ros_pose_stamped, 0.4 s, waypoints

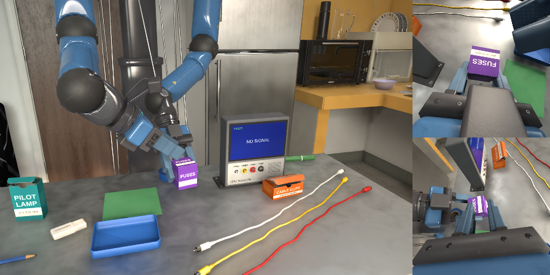R 528 -55 135, -16 76 -63, 99 9 -14, 27. L 489 -25 52, 76 5 -64, 6 -100 0, 50. Base. Camera 1113 -217 366, -88 36 -32, 38 93 0
right_pose: {position: {x: 0.5283, y: -0.0552, z: 0.1348}, orientation: {x: -0.632, y: -0.647, z: -0.238, w: 0.355}}
right_gripper: {position: 0.0274}
left_pose: {position: {x: 0.4893, y: -0.0247, z: 0.0525}, orientation: {x: -0.906, y: -0.028, z: -0.422, w: 0.013}}
left_gripper: {position: 0.0499}
base: {forward: 0.0000, left: 0.0000, turn_left: 0.000}

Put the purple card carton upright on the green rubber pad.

right_pose: {position: {x: 0.5284, y: -0.0555, z: 0.1348}, orientation: {x: -0.632, y: -0.647, z: -0.239, w: 0.355}}
left_pose: {position: {x: 0.4854, y: -0.1138, z: 0.0573}, orientation: {x: -0.905, y: 0.053, z: -0.422, w: -0.025}}
left_gripper: {position: 0.0476}
